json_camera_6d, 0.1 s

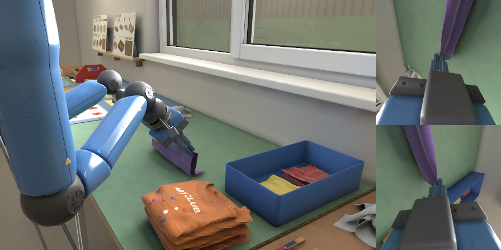R 1 68 862, 54 62 57, 65 -74 18, 2. L -120 7 1043, 54 62 57, -65 74 -18, 3. Base. Camera 1209, 0 -95 -32
{"right": {"position": [0.001, 0.068, 0.862], "rotation": [-0.534, -0.268, 0.802, 0.647, -0.740, 0.183], "gripper": 0.002}, "left": {"position": [-0.120, 0.007, 1.043], "rotation": [0.534, 0.273, -0.800, -0.652, 0.736, -0.184], "gripper": 0.003}, "base": [0.000, 0.000, 0.000]}

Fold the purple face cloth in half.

{"right": {"position": [-0.015, 0.089, 0.858], "rotation": [-0.534, -0.266, 0.803, 0.631, -0.757, 0.169], "gripper": 0.001}, "left": {"position": [-0.136, 0.029, 1.039], "rotation": [0.534, 0.271, -0.801, -0.636, 0.753, -0.169], "gripper": 0.006}, "base": [0.000, 0.000, 0.000]}
